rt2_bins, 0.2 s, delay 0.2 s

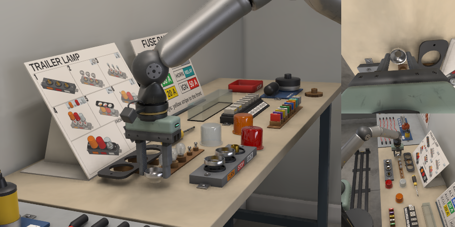R 414 -524 34, -1 0 -100, 1 -100 0, 46. Camera 1404 18 425, -87 -44 -23, -44 90 -4

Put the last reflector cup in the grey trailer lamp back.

0 100 140 145 128 128 128 160
